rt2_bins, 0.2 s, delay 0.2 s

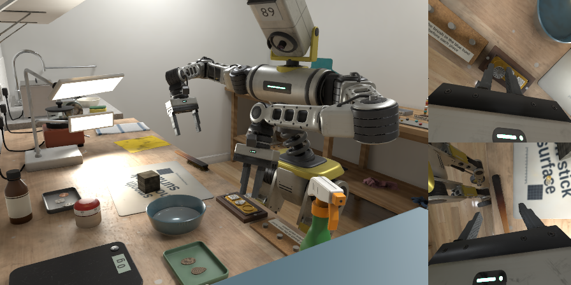R 264 -286 1007, 2 41 -91, 100 -4 0, 80. L 362 145 943, 33 10 -94, 28 -96 0, 25. Base. Camera 944 734 1324, -59 -75 -29, -79 62 0

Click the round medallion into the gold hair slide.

0 128 128 128 128 128 128 70 128 128 122 128 128 128 254 128 128 128
